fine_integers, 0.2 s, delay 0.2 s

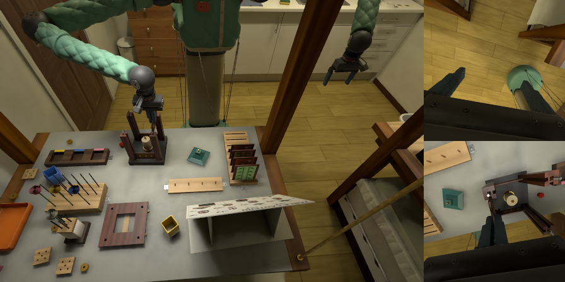R 629 -307 253, 0 0 -100, -10 -100 0, 4. L 479 598 283, 0 0 -100, 0 -100 0, 110. Base. Camera 1317 -161 937, -62 10 -78, 12 99 3
62866,-30710,25281,31359,-1514,19,388,47866,59837,28343,31416,8,1,11000,0,0,0

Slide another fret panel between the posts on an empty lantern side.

62864,-30698,23784,31361,-1516,31,0,47861,59824,28361,31417,7,-3,11000,0,2,2
